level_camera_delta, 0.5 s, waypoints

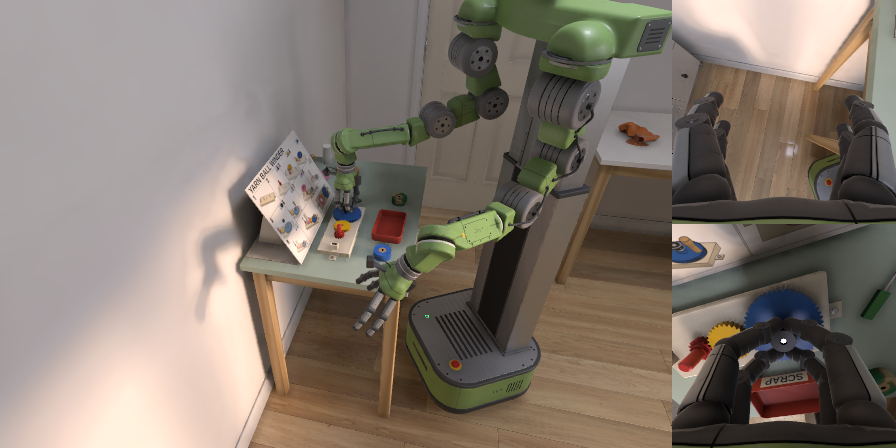R 15 845 1229, 1 100 0, 46 0 89, 0, tips 19 -8 146, 18 7 146, -18 8 146, -18 -8 146. L 48 778 704, -60 80 5, 8 0 100, 126, tips 18 74 147, 18 -74 147, -18 -74 147, -18 74 147. Base. Camera 902, -2 60 80, 100 3 0

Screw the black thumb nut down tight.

R500496500500498500519t500490501i500511501m500510501r500489501 L500500500500500500500t500500500i500500500m500500500r500500500 B500500500
